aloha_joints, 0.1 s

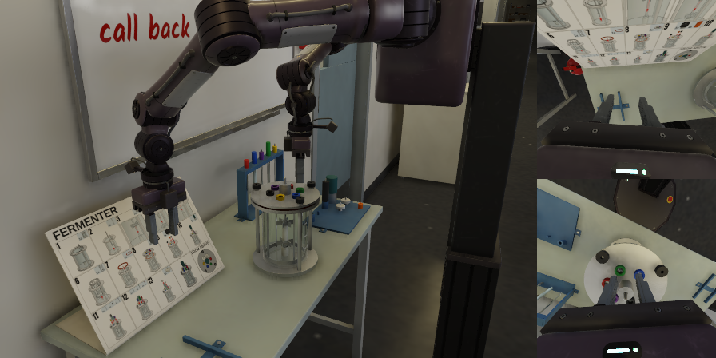R joints 79 21 -107 108 -73 -16 152, 354 -35 275, 1 0 -100, -42 91 0, 33. L joints 88 43 -124 71 -55 9 -76, 537 349 239, 0 0 -100, -29 -96 0, 44. Torso joints 940. Base. Camera -51 1050 691, 39 -85 -34, -91 -41 -2
[1.531, 0.756, -2.162, 1.236, -0.966, 0.161, -1.325, 0.40, 1.385, 0.358, -1.864, 1.879, -1.274, -0.286, 2.648, 0.30, 0.940, 0.000, 0.000, 0.000]

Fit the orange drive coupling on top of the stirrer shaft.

[1.531, 0.759, -2.162, 1.237, -0.965, 0.161, -1.327, 0.40, 1.413, 0.526, -1.887, 1.937, -1.241, -0.278, 2.443, 0.30, 0.940, 0.000, 0.000, 0.000]
